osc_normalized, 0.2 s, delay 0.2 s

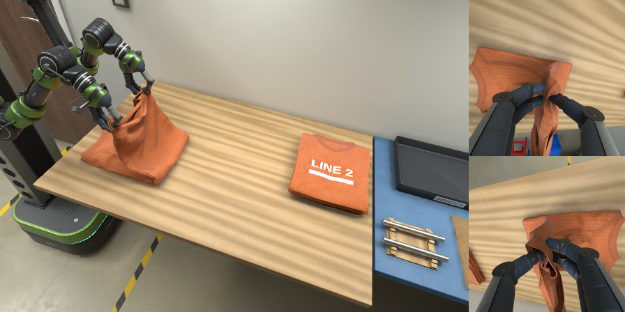R 575 -113 220, 24 0 -97, -97 6 -24, 0, tips 0 -6 142, 12 6 144, -12 7 145. L 569 98 220, 24 1 -97, 97 10 24, 0, tips 0 9 142, 12 -9 144, -12 -9 144. Base. Camera 1120 -688 843, -16 67 -72, 96 29 6

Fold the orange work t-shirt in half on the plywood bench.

[-0.074, 0.002, -0.037, -0.001, -0.035, 0.003, 0.99, 0.000, 0.000, 0.000, 0.000, 0.000, 0.000, 0.000, 0.000, 0.000, -0.069, 0.001, -0.038, 0.007, -0.026, -0.001, 1.00, 0.000, 0.000, 0.000, 0.000, 0.000, 0.000, 0.000, 0.000, 0.000, 0.000, 0.000, 0.000]
